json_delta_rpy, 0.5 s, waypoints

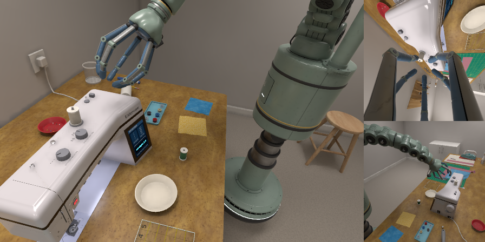R 650 460 1090, 43 55 -72, -42 83 38, 48, tips 0 -36 190, 26 -8 190, 16 22 190, -16 22 190, -26 -8 190. Camera 407 896 1347, 8 -78 -62, -98 -19 11

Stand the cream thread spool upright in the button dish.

{"arm": {"position": {"x": 48.0, "y": 27.2, "z": -23.8}, "rotation": {"roll": -17.4, "pitch": -14.7, "yaw": 11.7}, "grip": 0.30, "thumb": {"thumb_x": 0.0, "thumb_y": 1.9, "thumb_z": 1.0}, "index": {"index_x": 6.2, "index_y": -2.1, "index_z": 1.7}, "middle": {"middle_x": 3.2, "middle_y": 4.8, "middle_z": 1.7}, "ring": {"ring_x": -3.2, "ring_y": 4.8, "ring_z": 1.7}, "little": {"little_x": -5.9, "little_y": -2.0, "little_z": 1.7}}}
